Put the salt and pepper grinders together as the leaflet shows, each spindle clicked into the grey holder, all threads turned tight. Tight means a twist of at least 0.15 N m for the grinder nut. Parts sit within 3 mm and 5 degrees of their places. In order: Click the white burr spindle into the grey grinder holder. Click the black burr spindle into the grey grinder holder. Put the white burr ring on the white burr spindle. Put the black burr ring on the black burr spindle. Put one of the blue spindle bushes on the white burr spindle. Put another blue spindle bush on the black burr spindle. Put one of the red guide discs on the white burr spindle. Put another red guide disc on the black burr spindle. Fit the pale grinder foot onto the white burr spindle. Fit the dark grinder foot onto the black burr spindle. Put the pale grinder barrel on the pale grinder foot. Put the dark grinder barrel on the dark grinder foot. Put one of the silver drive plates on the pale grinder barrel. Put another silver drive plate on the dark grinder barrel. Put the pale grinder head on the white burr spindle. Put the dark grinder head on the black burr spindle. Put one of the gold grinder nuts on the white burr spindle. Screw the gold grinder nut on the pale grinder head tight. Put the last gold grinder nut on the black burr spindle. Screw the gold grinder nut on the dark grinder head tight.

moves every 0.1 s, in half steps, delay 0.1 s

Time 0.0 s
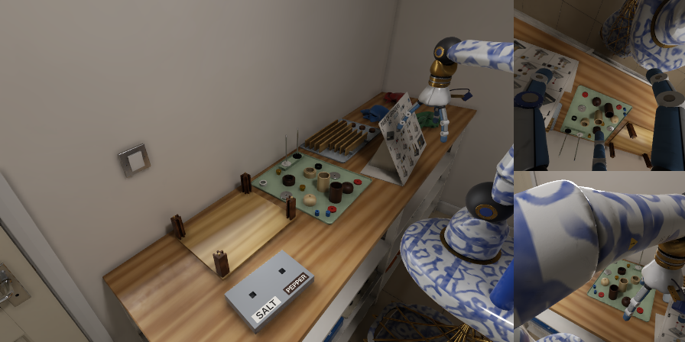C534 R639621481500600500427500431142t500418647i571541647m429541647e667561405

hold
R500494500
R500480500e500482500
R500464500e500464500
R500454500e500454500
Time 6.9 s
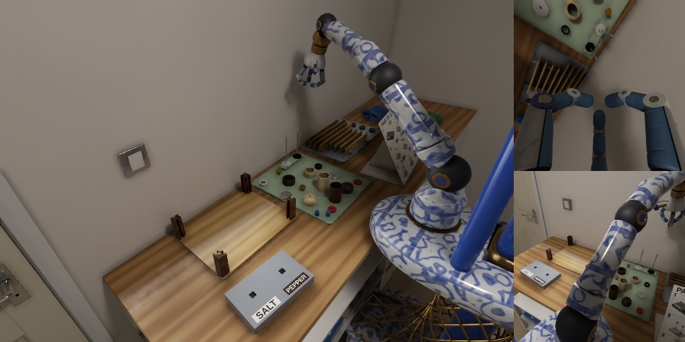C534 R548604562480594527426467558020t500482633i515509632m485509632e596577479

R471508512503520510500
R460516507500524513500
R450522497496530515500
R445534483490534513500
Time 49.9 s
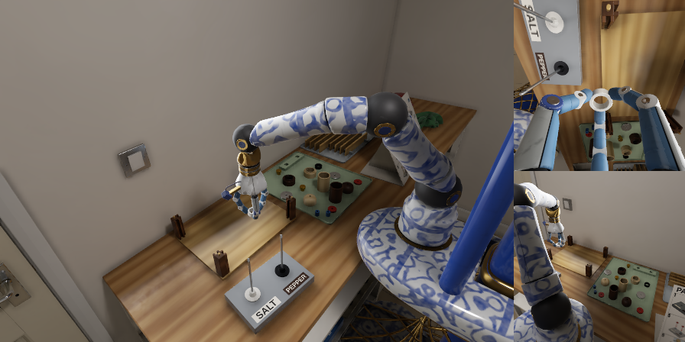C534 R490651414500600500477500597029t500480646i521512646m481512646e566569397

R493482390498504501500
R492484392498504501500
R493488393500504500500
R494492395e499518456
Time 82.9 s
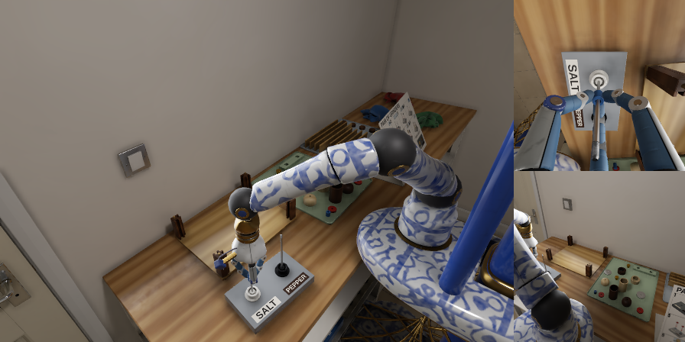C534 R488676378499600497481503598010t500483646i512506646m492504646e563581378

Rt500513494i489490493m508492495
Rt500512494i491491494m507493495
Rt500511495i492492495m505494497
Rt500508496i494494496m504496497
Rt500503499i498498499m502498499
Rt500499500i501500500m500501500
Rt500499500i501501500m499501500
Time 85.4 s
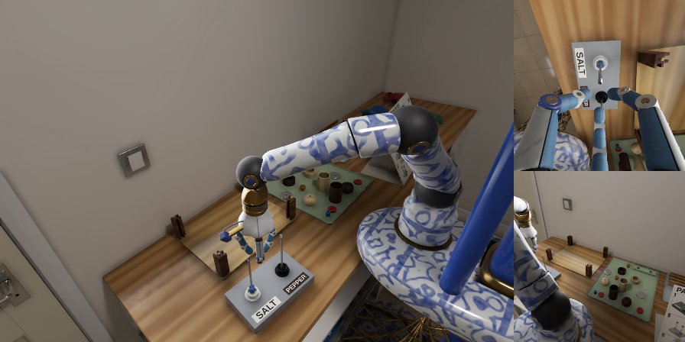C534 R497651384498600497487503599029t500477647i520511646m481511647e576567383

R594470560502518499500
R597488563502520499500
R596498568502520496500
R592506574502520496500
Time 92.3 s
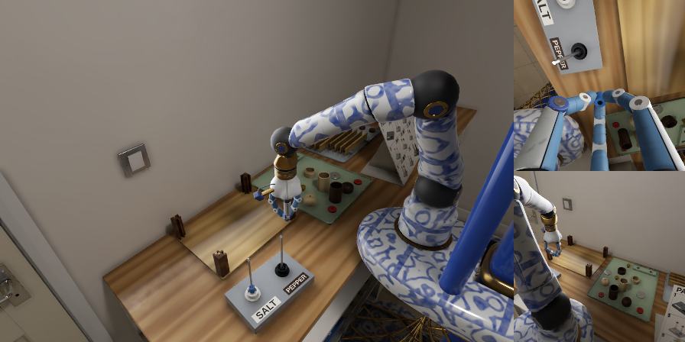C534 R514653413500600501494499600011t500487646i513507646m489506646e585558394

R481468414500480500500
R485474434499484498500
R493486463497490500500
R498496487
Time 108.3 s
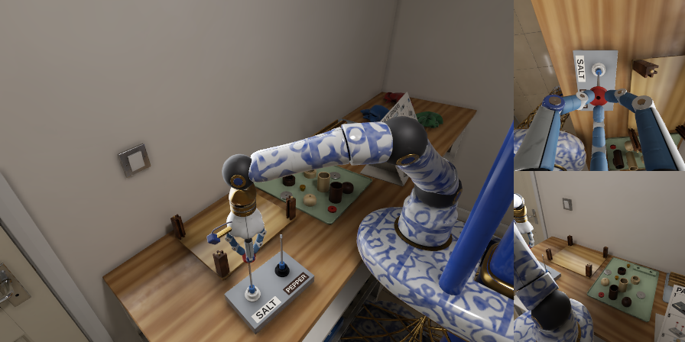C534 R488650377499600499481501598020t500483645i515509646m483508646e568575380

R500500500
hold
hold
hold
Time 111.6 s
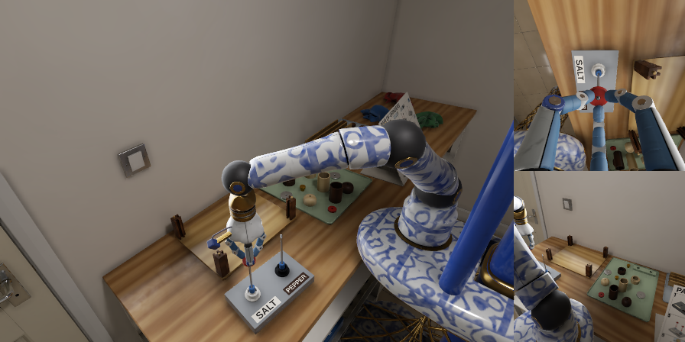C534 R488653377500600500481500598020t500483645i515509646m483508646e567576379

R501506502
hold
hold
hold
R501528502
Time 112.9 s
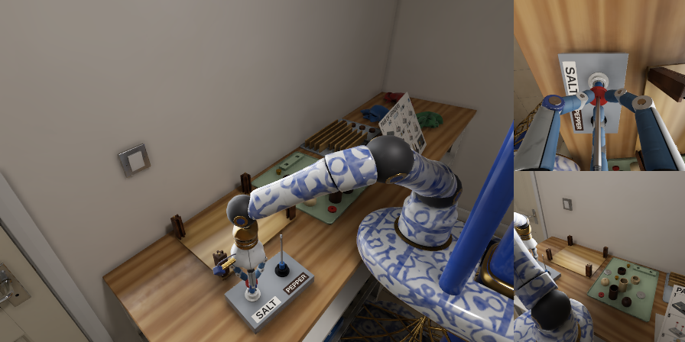C534 R487677377500600500481500598020t500483645i515509646m484508646e562583376

hold
Rt500520489i475485482m526486482
Rt500508495i488492492m514493491
Rt500494500i503501499m498502499
Rt500489501i509505501m492506501
Rt500489501i511507501m490507501
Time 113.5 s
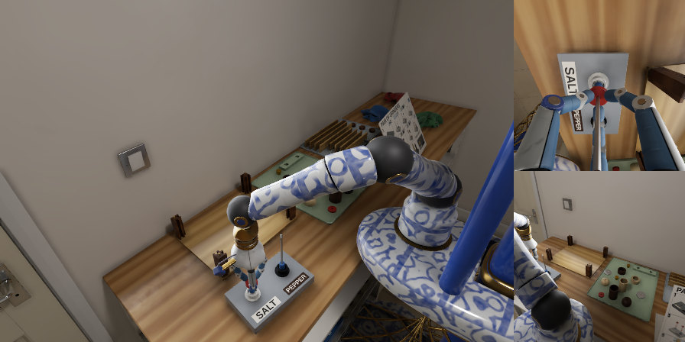C534 R487677377500600500481500598020t500482645i515508645m484508645e562583376

Ri509505502m492506502
Rt500498501i504502501m497502501
hold
Ri499500500
hold
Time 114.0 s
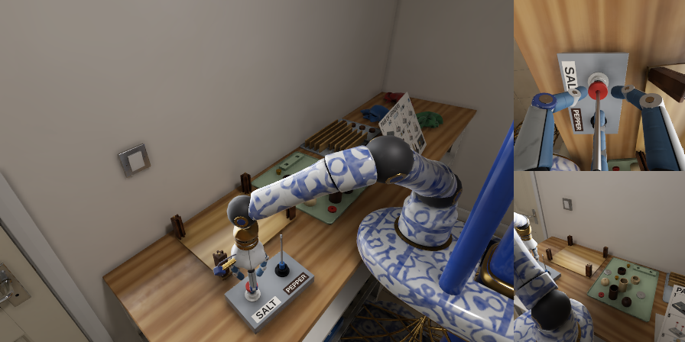C534 R487677377500600500481500598041t500472647i525514647m476514647e562583376

hold
R500464500t500499500i501500500m499500500
R502430503
R512406513e528462511
R523406528500502500500
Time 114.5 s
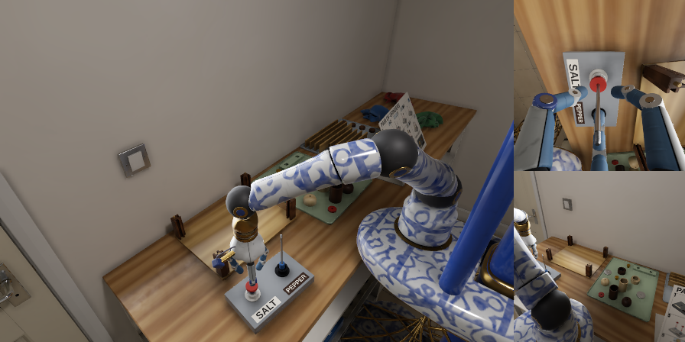C534 R488665378499600500481500598042t500471647i525514647m475514647e566578378

R537416547500504500500
R551434565500506497500
R562454576500506497500
R566468583502506499500
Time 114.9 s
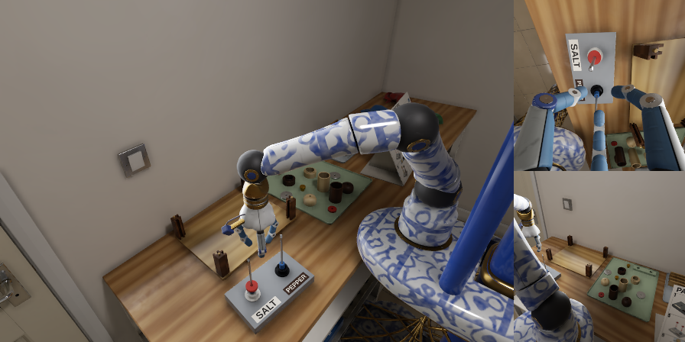C534 R496651388500600500484500599042t500471647i525514647m475514647e573570383

R570474585502506499500
R568478584502506499500
R569486586502506499500e550466540
R569494586502506499500
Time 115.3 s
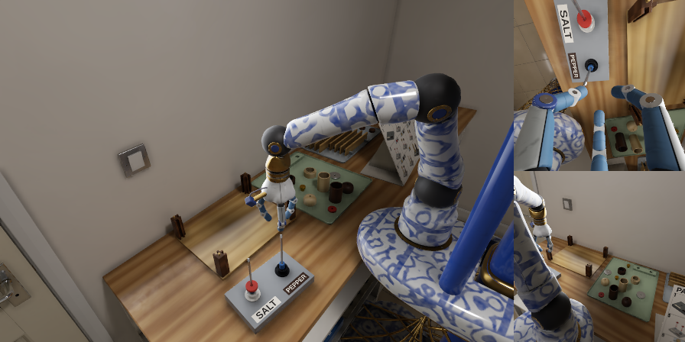C534 R510647406499600500488500599042t500471647i525514647m475514647e585559392

R570504585500506497500
R569512586500508497500
R567520587502508499500
R566528583502506499500
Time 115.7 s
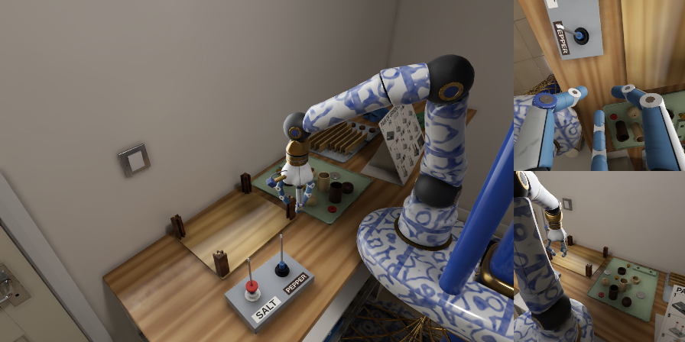C534 R527649426500600499494501600042t500471647i525514647m475514647e597552404

R567536580502506499500
R564542579502506499500
R562550576502506499500
R559556573502508499500e481504504
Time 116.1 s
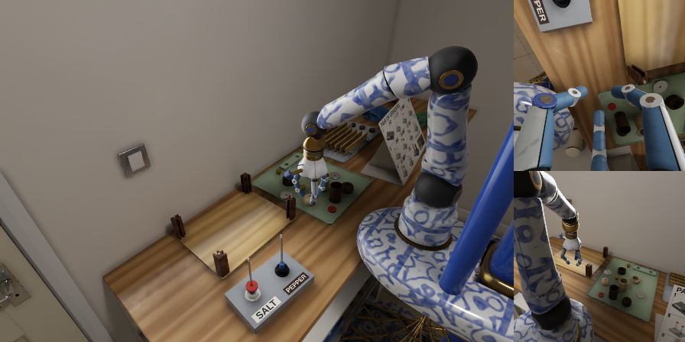C534 R538656440500600499497501600042t500471647i525514647m475514647e600551409

R558560571502508499500e466508501
R557562570502506499500e455512506
R558564571502506499500e446516515
R557566570502506499500e442522526
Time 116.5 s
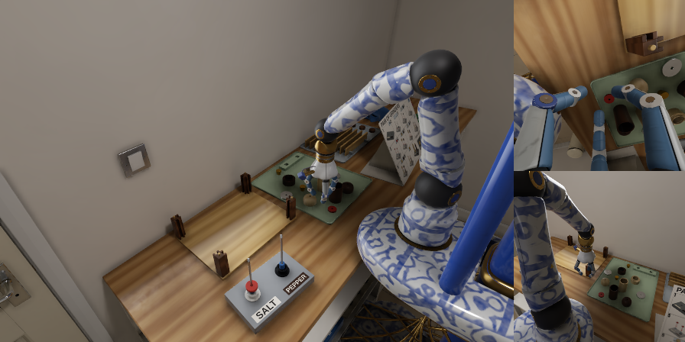C534 R550669455500600500502500600042t500471647i525514647m475514647e594553411

R555568567500506500500e439526538
R550570560500504500500
R539566546
R527556530502502499500
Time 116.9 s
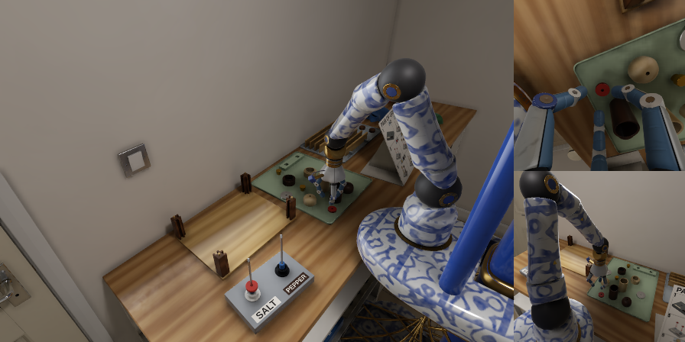C534 R561685469500600499506501600042t500471647i525514647m475514647e578560422

R515532514
hold
R501500502501500502500
hold
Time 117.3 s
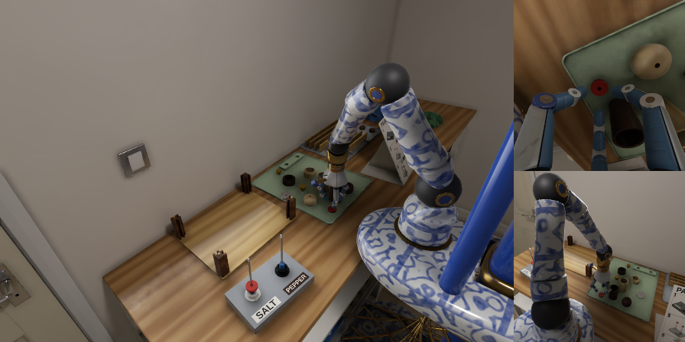C534 R563689471500600500507500600042t500471647i525514647m475514647e575562425

hold
R499498498
hold
hold
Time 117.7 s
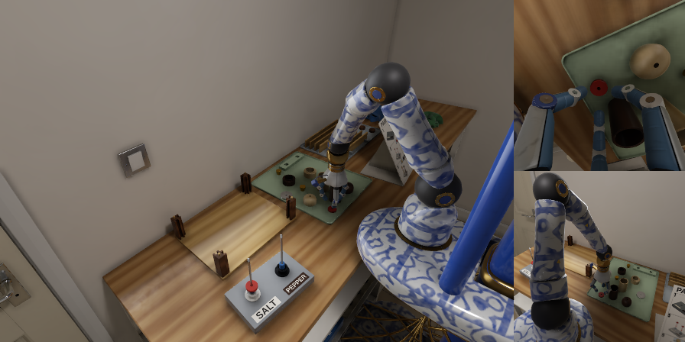C534 R563689471500600500507500600042t500471647i525514647m475514647e576562425

hold
R500522500
R502542499
R502546499
R502536499
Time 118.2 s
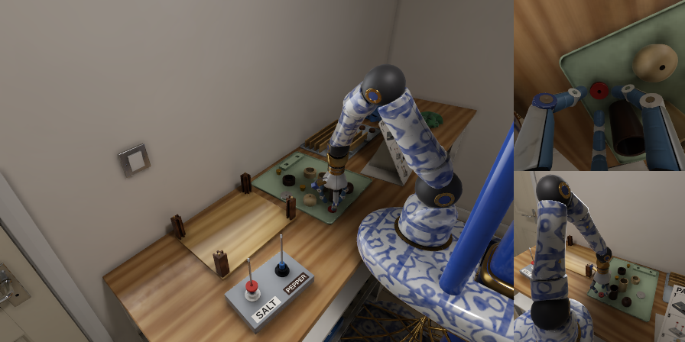C534 R563695471500600500507500600042t500471647i525514647m475514647e572565429

R502520499
hold
hold
hold
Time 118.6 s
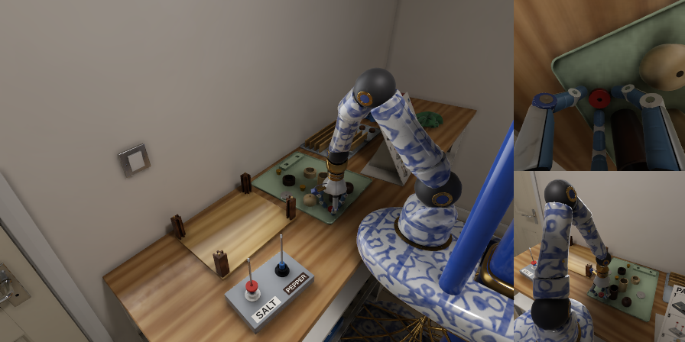C534 R563699471500600500507500600042t500471647i525514647m475514647e571566431

hold
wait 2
R500498500t500506500i495498500m506497500
hold
R500498500t500506500i495497500
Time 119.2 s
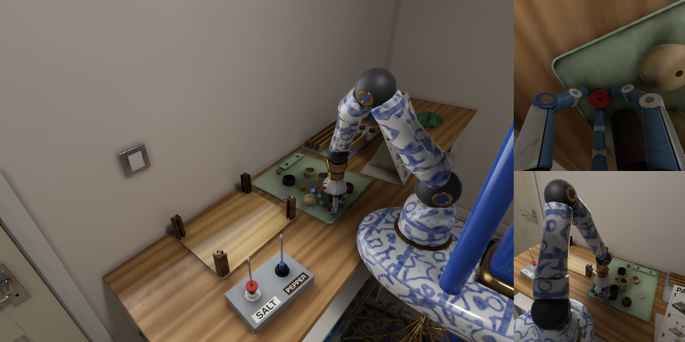C534 R563698471500600500507500600038t500473647i524514647m477513647e571566431

Rt500506500i495497500m506497500
Rt500506500i495497500m506497500
Rt500501499i498499499m502499499
Rt500506497i492495496m509495495
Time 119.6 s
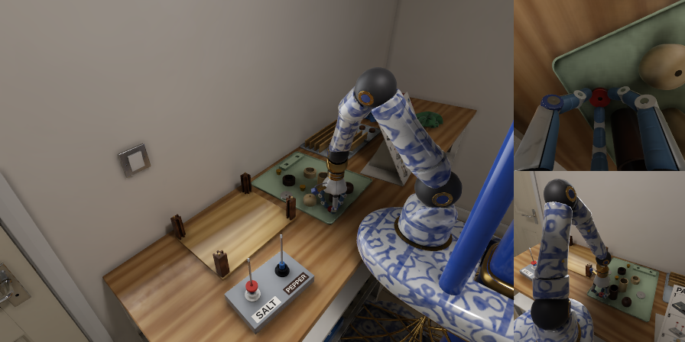C534 R563698471500600500507500600028t500479648i520511648m481511648e571566431

hold
Rt500508498i491495497m509494496
Ri493497498m507496498
Rt500505499i492496497m508496497
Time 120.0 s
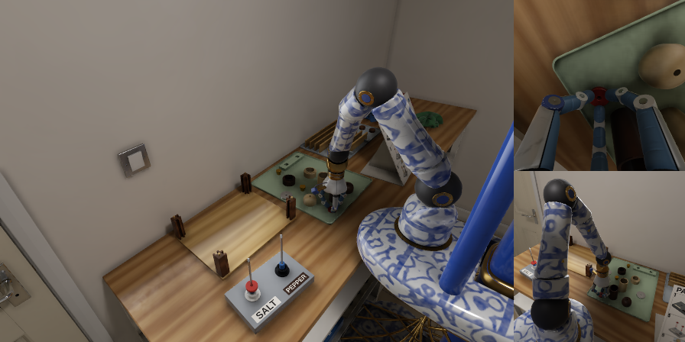C534 R563698471500600500507500600020t500483645i516509646m485509645e571566431

Rt500505498i492495496m509495496
Rt500506497i491494495m510494495
R497500500t500507497i489494495m511493495
R492480496t500508496i488493494m512493494
R481454492500498500500t500509496i487493494m513492493
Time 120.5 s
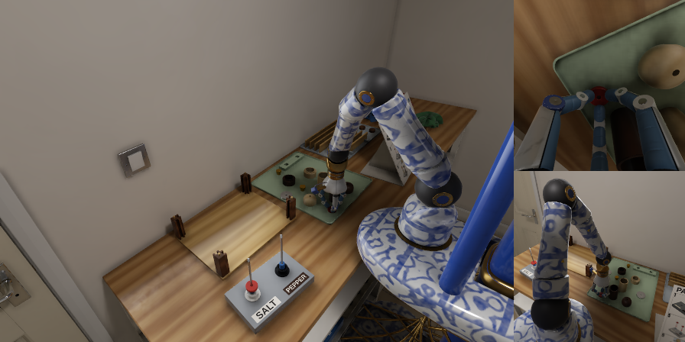C534 R563697471500600500507500600020t500483646i516509646m485509646e571566430

R460432480500496500500t500510495i486492493m514492492
R440426470500494500500t500511495i485492492m515491491
R428424464500494500500t500512494i484491491m516491490
R427424462500494500500t500513494i483491490m517490490
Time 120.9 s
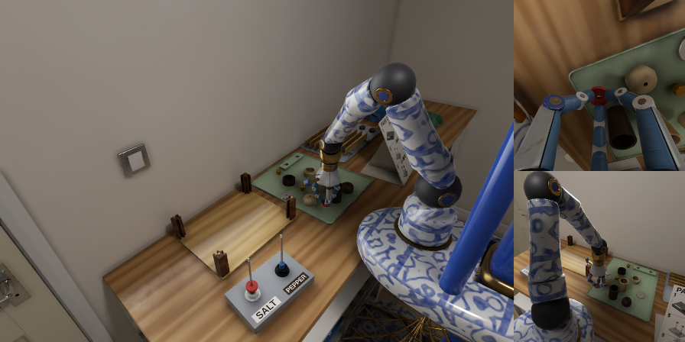C534 R554684466500600500504500600019t500483646i516509646m485509646e577561420

R429424461500492500500t500514493i482490489m518490489e527486455
R431424457500492500500i481489489m519489488
R436424451498492501500t500515492i480489488m520488487
R443426443498492501500t500516492i479488487m521488487
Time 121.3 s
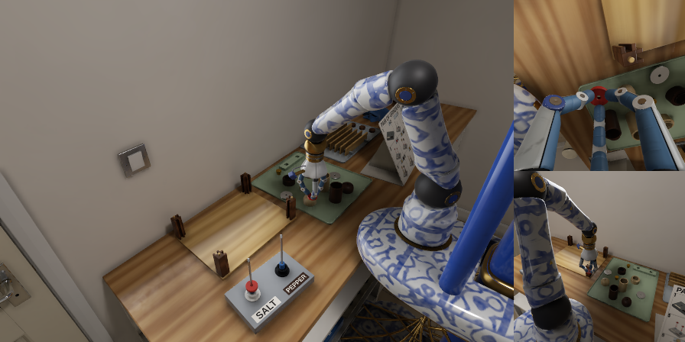C534 R538666456500600500498500600019t500483646i516509646m485509646e585556409

R453430430500492500500t500517491i478488486m522487486
R462434419500492500500t500518491m523487485
R474444407498492501500t500519490i476487484m524486484
R480456403497492500500
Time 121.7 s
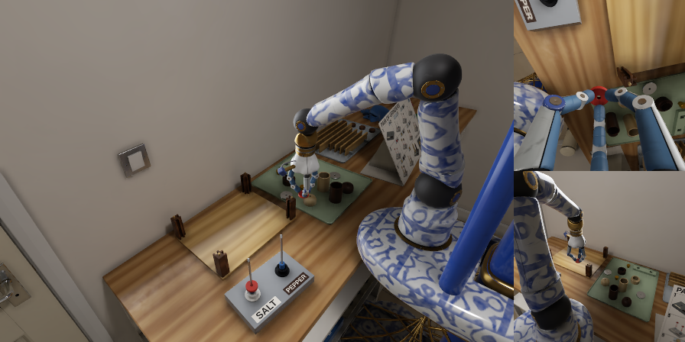C534 R531653443499600500493499600019t500483646i516509646m485509646e592554407

R476470401497492500500t500520489i475486483m525485482
R466480398498494501500t500521488i474485482m526485481
R458490399498494501500i473485481m527484480
R450496403500492500500t500522487i472484480m528484479e469516451
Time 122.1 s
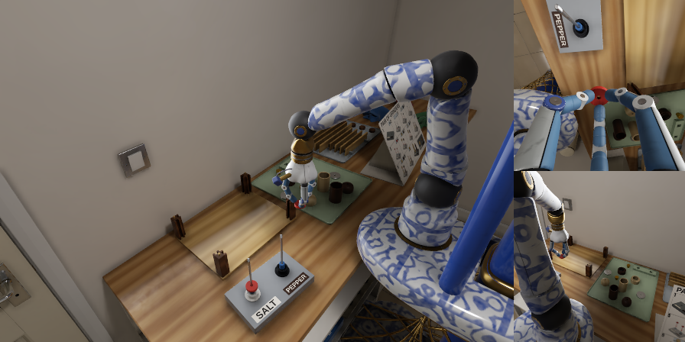C534 R525648422499600500488500599019t500483646i516509646m485509646e598552405

R445500406499492498500t500523487i471484479m529483478e461522444
R443504410498492501500e459524448
R452506426498494501500e465524459
R463506443498496501500
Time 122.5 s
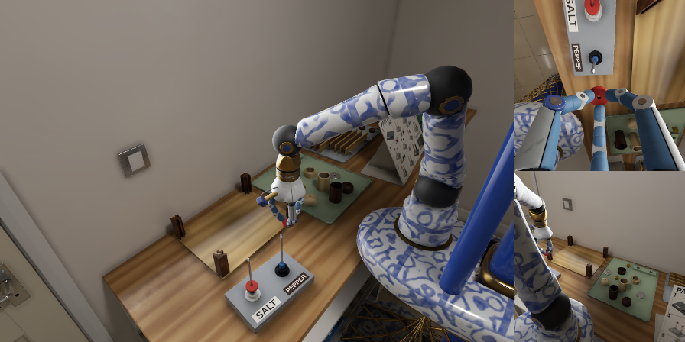C534 R513648401500600500482500598019t500483646i516509646m485509646e589558392

R477504469
R491500492
R500498500
hold
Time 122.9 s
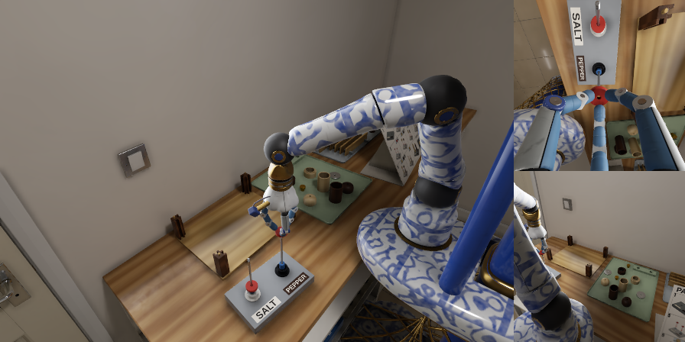C534 R510648397500600500481500598019t500483646i516509646m485509646e586559390

hold
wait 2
R500502500
R501506502
R501508502
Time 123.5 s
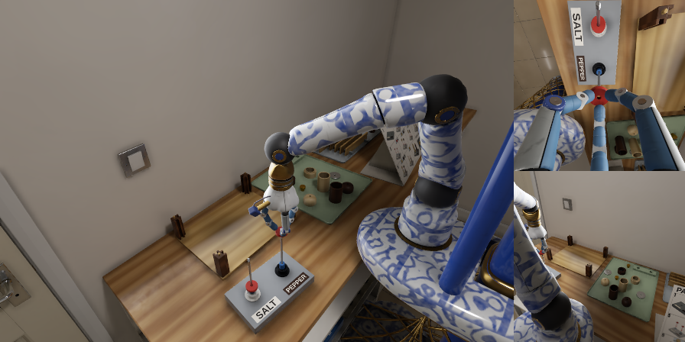C534 R510648397499600499481500598019t500483646i516509646m485509646e587559390

R501510502
R500510500
R500510500
R501510502
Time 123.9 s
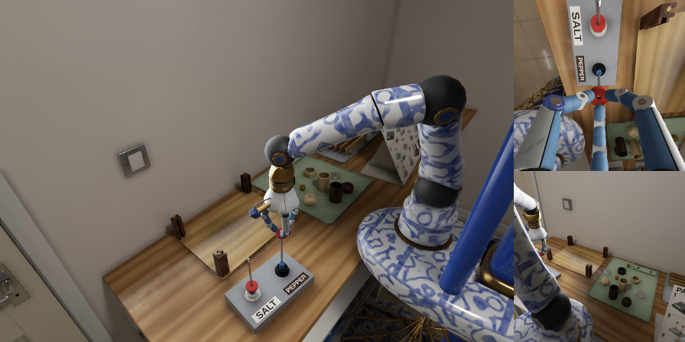C534 R510650397499600499481500598019t500483646i516509646m485509646e586559389

R501510502
R500510500
R500510500
R501510502
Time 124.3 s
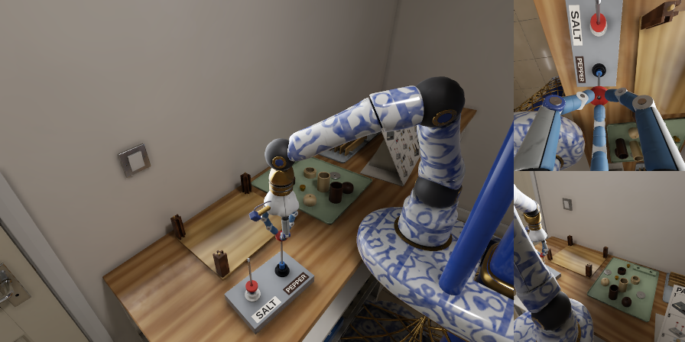C534 R510653397499600499481500598019t500483646i516509646m485509646e585560389

R500500500
hold
hold
hold
